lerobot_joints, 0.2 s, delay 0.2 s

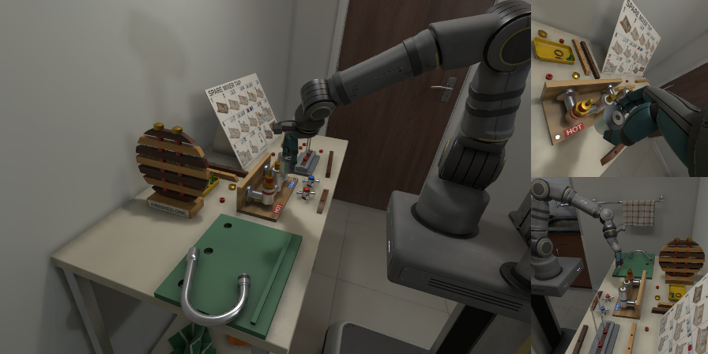R joints -75 17 -63 115 -26 51 92, 453 26 166, 0 0 -100, 48 -88 0, 34, tips 12 16 104, 20 64 105, 5 61 105. Torso joints 573. Base. Camera 303 693 493, 27 -83 -49, -94 -34 6
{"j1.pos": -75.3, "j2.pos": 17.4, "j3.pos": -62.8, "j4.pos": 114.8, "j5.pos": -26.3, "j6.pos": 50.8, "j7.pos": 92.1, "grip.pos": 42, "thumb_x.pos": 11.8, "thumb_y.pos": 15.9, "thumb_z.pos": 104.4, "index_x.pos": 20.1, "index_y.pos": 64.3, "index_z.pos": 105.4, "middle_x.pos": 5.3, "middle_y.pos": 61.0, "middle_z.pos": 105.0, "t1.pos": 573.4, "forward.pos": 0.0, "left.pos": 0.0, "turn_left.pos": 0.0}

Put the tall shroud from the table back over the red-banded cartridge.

{"j1.pos": -63.1, "j2.pos": 19.7, "j3.pos": -54.8, "j4.pos": 110.7, "j5.pos": -22.8, "j6.pos": 36.8, "j7.pos": 70.0, "grip.pos": 24, "thumb_x.pos": 12.8, "thumb_y.pos": 26.6, "thumb_z.pos": 102.7, "index_x.pos": 19.0, "index_y.pos": 56.9, "index_z.pos": 104.4, "middle_x.pos": 5.3, "middle_y.pos": 58.2, "middle_z.pos": 104.3, "t1.pos": 573.4, "forward.pos": 0.1, "left.pos": -0.1, "turn_left.pos": 0.0}
